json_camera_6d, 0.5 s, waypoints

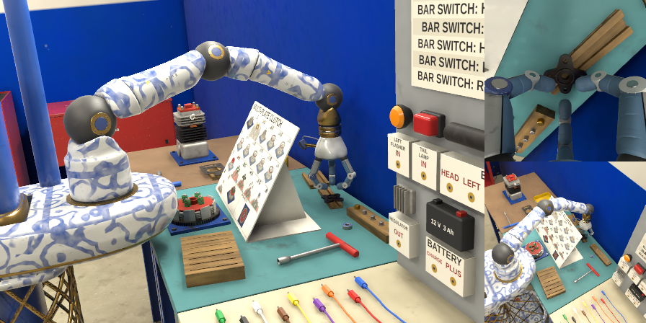R 248 72 1499, 8 96 28, 93 -17 32, 29, tips 0 -22 132, 20 11 133, -20 11 132. Base. Camera 1355, -9 -96 -28
{"arm": {"position": [0.248, 0.072, 1.499], "rotation": [-0.353, -0.233, 0.906, 0.932, -0.174, 0.318], "gripper": 0.029, "thumb": [0.000, -0.022, 0.132], "index": [0.020, 0.011, 0.133], "middle": [-0.020, 0.011, 0.132]}, "base": [0.000, 0.000, 0.000]}

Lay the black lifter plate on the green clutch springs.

{"arm": {"position": [0.249, 0.098, 1.508], "rotation": [-0.348, -0.230, 0.909, 0.933, -0.175, 0.313], "gripper": 0.029, "thumb": [0.000, -0.022, 0.132], "index": [0.020, 0.011, 0.133], "middle": [-0.019, 0.011, 0.132]}, "base": [0.000, 0.000, 0.000]}
